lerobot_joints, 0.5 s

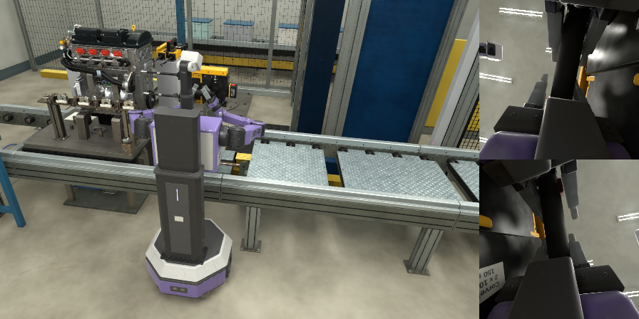R joints 76 24 94 78 80 -82 62, 557 31 539, -3 54 84, -100 -1 -3, 37. L joints 76 38 94 81 82 -98 75, 548 91 542, -14 -50 86, 99 0 16, 44. Torso joints 521. Base. Camera -1453 -453 1247, 85 10 -51, 14 -99 4
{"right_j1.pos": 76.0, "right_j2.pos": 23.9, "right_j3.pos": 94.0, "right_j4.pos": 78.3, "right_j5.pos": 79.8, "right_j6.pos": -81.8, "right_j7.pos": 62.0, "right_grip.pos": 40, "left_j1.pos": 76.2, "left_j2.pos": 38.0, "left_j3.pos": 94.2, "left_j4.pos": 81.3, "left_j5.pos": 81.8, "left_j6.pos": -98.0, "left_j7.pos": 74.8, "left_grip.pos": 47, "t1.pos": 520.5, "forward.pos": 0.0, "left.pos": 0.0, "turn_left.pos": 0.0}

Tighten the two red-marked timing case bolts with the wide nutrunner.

{"right_j1.pos": 79.1, "right_j2.pos": 24.9, "right_j3.pos": 93.7, "right_j4.pos": 79.6, "right_j5.pos": 77.2, "right_j6.pos": -81.6, "right_j7.pos": 59.5, "right_grip.pos": 29, "left_j1.pos": 77.4, "left_j2.pos": 39.4, "left_j3.pos": 94.0, "left_j4.pos": 83.7, "left_j5.pos": 80.5, "left_j6.pos": -98.0, "left_j7.pos": 74.3, "left_grip.pos": 46, "t1.pos": 522.2, "forward.pos": -0.2, "left.pos": 0.0, "turn_left.pos": -0.1}
